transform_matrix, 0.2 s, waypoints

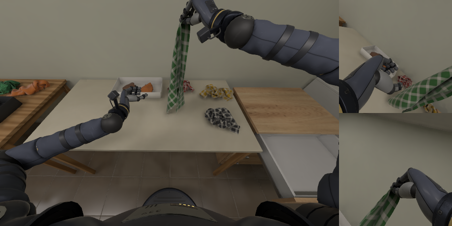R 662 -54 1372, 73 47 -50, 41 28 87, 0, tips 12 45 124, 22 50 125, 3 51 127, -13 47 121, -28 49 109. L 570 138 1105, 66 -71 -25, -74 -68 -3, 39, tips 15 -20 124, 21 -74 125, 4 -74 125, -13 -75 122, -28 -76 109. Base. Head 0 50. Camera 127 0 1473, 64 0 -77, 0 -100 0
right matrix: -0.548 0.414 0.727 0.662 0.837 0.275 0.474 -0.054 -0.004 0.868 -0.497 1.372; gripper: 0.000; thumb: 0.012 0.045 0.124; index: 0.022 0.050 0.125; middle: 0.003 0.051 0.127; ring: -0.013 0.047 0.121; little: -0.028 0.049 0.109
left matrix: 0.147 -0.736 0.661 0.570 -0.204 -0.676 -0.708 0.138 0.968 -0.031 -0.249 1.105; gripper: 0.039; thumb: 0.015 -0.020 0.124; index: 0.021 -0.074 0.125; middle: 0.004 -0.074 0.125; ring: -0.013 -0.075 0.122; little: -0.028 -0.076 0.109
base: 0.000 0.000 0.000
head: -0.001 0.875

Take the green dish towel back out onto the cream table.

right matrix: -0.548 0.413 0.727 0.661 0.836 0.276 0.474 -0.054 -0.005 0.868 -0.497 1.372; thumb: 0.020 0.084 0.101; index: 0.018 0.027 0.114; middle: 0.005 0.035 0.119; ring: -0.013 0.048 0.121
left matrix: 0.164 -0.729 0.665 0.569 -0.180 -0.685 -0.706 0.135 0.970 -0.004 -0.243 1.101; gripper: 0.040; ring: -0.013 -0.074 0.122; little: -0.028 -0.077 0.109
